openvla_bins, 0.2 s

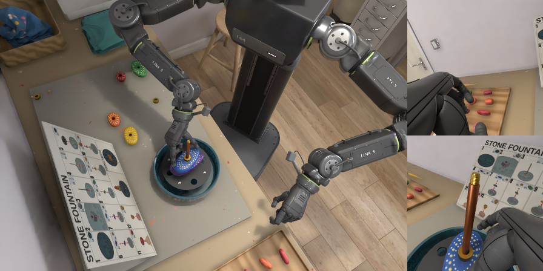R -58 60 1012, 30 75 59, -72 58 -37, 56, tips 15 -7 104, 13 88 104, 6 37 62, -8 34 55, -18 33 50. L 186 216 896, -56 51 65, 28 -63 73, 20, tips 14 -17 91, 14 -62 91, 5 -36 62, -8 -34 55, -18 -33 50. Base. Camera 1068, 7 -47 -88

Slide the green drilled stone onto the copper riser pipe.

128 128 128 128 128 128 192 126 127 127 128 128 128 128 128 128 128 128 128 128 128 128 128 128 128 128 128 128 65 128 128 128 128 128 128 128 128 128 128 128 128 128 128 128 128 128 128
